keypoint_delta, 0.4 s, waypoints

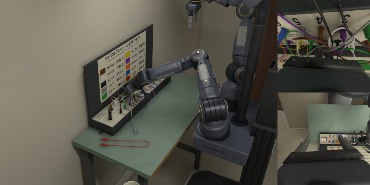R 320 647 1793, 0 100 -1, -42 0 -91, 100. L -78 1023 1598, -49 76 43, -66 0 -75, 10. Base. Camera 1110, 0 53 85, 100 0 0

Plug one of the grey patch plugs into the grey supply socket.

R500500500 L500518499508501508495501492 B500500500
